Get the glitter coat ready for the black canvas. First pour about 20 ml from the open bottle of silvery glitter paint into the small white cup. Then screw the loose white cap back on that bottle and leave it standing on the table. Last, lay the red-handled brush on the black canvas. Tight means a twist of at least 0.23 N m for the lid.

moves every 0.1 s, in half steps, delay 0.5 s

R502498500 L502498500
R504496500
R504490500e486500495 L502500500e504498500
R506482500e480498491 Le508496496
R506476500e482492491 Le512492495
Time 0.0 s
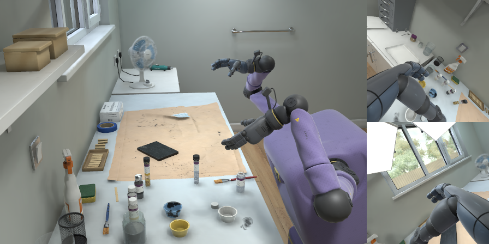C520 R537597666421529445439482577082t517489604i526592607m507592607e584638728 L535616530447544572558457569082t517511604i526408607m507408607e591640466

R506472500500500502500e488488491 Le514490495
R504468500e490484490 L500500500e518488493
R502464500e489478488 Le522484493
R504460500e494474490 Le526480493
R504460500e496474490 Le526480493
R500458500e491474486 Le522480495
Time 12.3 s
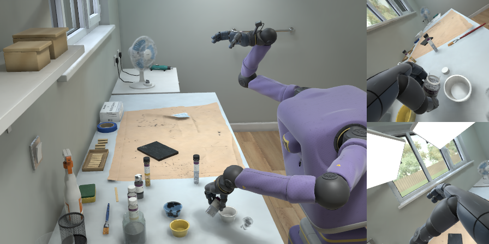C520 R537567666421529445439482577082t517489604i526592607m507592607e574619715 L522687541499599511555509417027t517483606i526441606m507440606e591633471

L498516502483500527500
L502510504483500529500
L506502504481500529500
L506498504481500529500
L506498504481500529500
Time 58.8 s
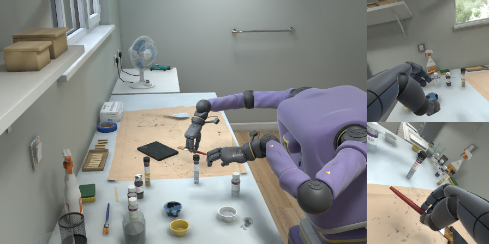C520 R503687658500600500434500425005t517528605i526549607m507549607e579647718 L524658562453576545588532536044t517490606i526430607m507430607e583642478

R425504565502544500500i500488494m500493497
R432506559500540500500
R446504546502532502500
R463502532502522502500
R483498517502512502500
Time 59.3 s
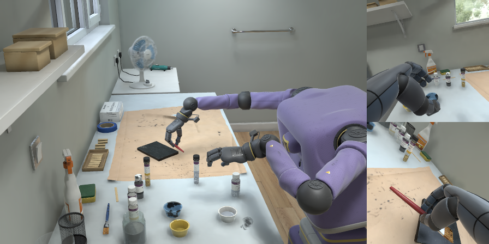C520 R480688678500600500407500462005t517528605i526549607m507549607e573646712 L524658562453576545588532536044t517490606i526430607m507430607e583642478

hold
R502496500
hold
hold
hold
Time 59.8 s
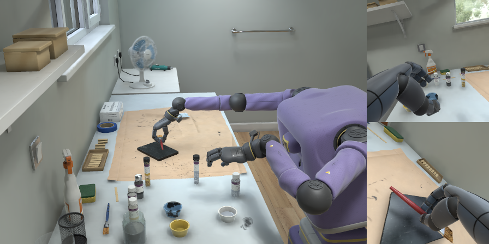C520 R465689692500600500400500491005t517528605i526549607m507549607e563644699 L524658562453576545588532536044t517490606i526430607m507430607e583642478

hold
R506496498
R508496498
hold
hold
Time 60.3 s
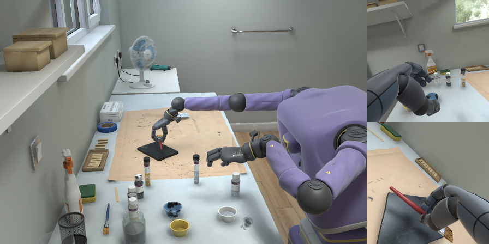C520 R464689692500600500400500492005t517528605i526549607m507549607e562644697 L524658562453576545588532536044t517490606i526430607m507430607e583642478

R504496498
hold
R504502500
R502518506
R500532508
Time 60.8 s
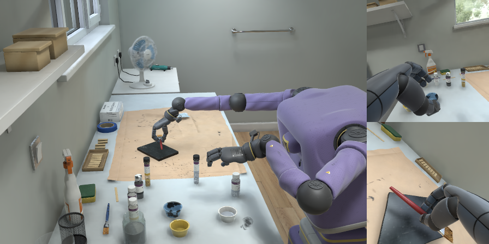C520 R465689692500600500400500492005t517528605i526549607m507549607e562644698 L524658562453576545588532536044t517490606i526430607m507430607e583642478

R500536506
R502530504
R504522502
R504514500
hold
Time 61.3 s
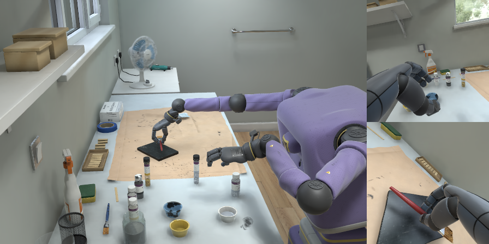C520 R464692693500600500400500492005t517528605i526549607m507549607e562645697 L524658562453576545588532536044t517490606i526430607m507430607e583642478

hold
hold
R506496500t501509497i500493497m500496498
R506494500t500501500i500499500m500499500
Rt500498500i500502500m500502500
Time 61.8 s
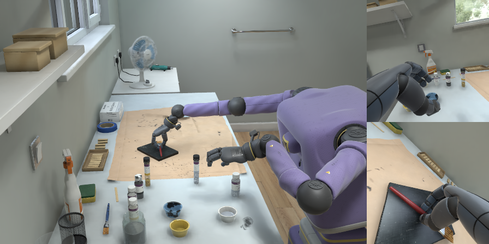C520 R464699693500600500400500492005t517528605i526549606m507549606e561648693 L524658562453576545588532536044t517490606i526430607m507430607e583642478

R506492500t500497500i500504500m500504500
R506478498t500492500i500511500m500510500
R508460498t500484500i500518500m500516500
R518442495t500489500i500514500m500514500e513476533
R532434495e524474551
